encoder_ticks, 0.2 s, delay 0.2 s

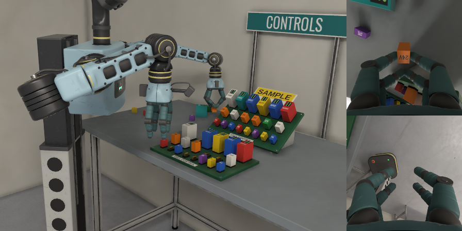R joints 100 102 -76 132 105 -109 128, 296 -383 223, 0 0 -100, -10 -99 0, 36, tips 18 -26 131, 19 26 131, -19 26 131, -19 -26 131. L joints 103 70 -112 86 -78 77 21, 495 409 89, 4 -13 -99, 99 14 2, 15, tips 18 15 129, 19 -17 130, -19 -4 126, -19 5 126. Torso joints 706. Base. Camera 379 -1309 541, -5 96 -28, 100 6 2
3191,3210,1183,3545,3241,802,3501,36,18,-26,131,19,26,131,-19,26,131,-19,-26,131,3224,2847,777,3023,1163,2926,2288,15,18,15,129,19,-17,130,-19,-4,126,-19,5,126,706,0,0,2048

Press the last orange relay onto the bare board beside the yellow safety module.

3190,3210,1182,3545,3239,804,3500,36,18,-26,131,19,26,131,-19,26,131,-19,-26,131,3280,2853,784,3266,1143,2958,2407,0,19,-10,116,19,23,103,-19,21,107,-19,-21,107,707,0,0,2048
